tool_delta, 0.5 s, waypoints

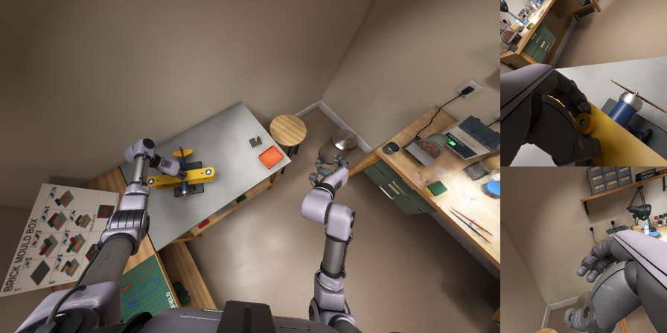R 288 572 246, 0 56 83, 97 -20 14, 46, tips 15 16 124, 23 77 126, 5 78 125, -14 78 122, -34 78 109. L -376 825 267, -1 100 1, -98 -1 22, 35, tips 15 -22 124, 23 -71 125, 5 -72 125, -11 -40 66, -27 -38 59. Base. Camera 984, 0 93 36, 100 0 0

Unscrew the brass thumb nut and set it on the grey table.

R500500500500500500501t500500500i500501500m500501500r500500500l500500500 L499499497501501561500t500500500i500500500m500500500r500500500l500500499 B500500500
